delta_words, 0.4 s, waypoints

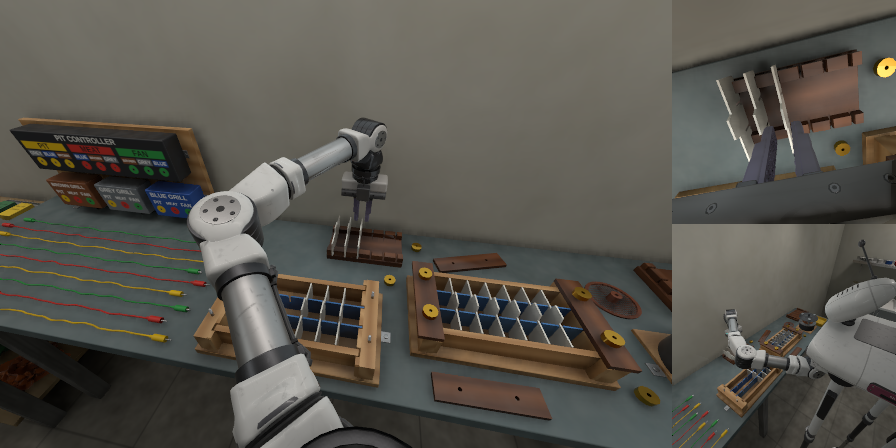R 71 424 564, -1 100 0, 99 1 -17, 18. Base. Camera 1409, 0 63 78, 100 0 0

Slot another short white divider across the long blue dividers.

R down 50 tipaway 0 B500500500
